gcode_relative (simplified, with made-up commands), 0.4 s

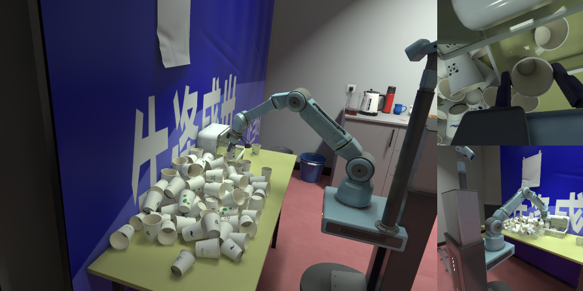R 716 -142 137, 33 -3 -94, -11 -99 0, 59. Base. Camera 270 1438 743, 29 -90 -34, -94 -33 6

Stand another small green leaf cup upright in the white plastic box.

G91 G1 X3.8 Y1.1 Z-54.8 A0.0 B0.0 C0.0 S59.0
